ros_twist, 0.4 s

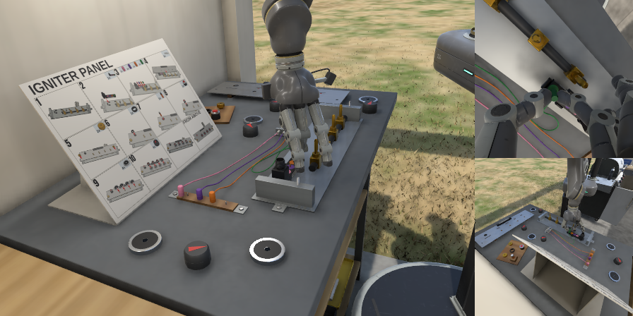R 469 9 48, -6 7 -100, -28 96 8, 5, tips 0 -15 175, 30 95 176, 0 13 178, -30 94 176. Base. Camera 538 795 428, 8 -89 -46, -100 -5 -8

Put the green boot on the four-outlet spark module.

twist: {linear: {x: 0.000, y: -0.001, z: -0.032}, angular: {x: 0.00, y: 0.00, z: 0.00}}
gripper: {position: 0.000}
thumb: {thumb_x: 0.000, thumb_y: 0.000, thumb_z: 0.000}
index: {index_x: 0.000, index_y: 0.000, index_z: 0.000}
middle: {middle_x: 0.000, middle_y: 0.000, middle_z: 0.000}
ring: {ring_x: 0.000, ring_y: 0.000, ring_z: 0.000}
cmd_vel: {linear: {x: 0.000, y: 0.000}, angular: {z: 0.000}}
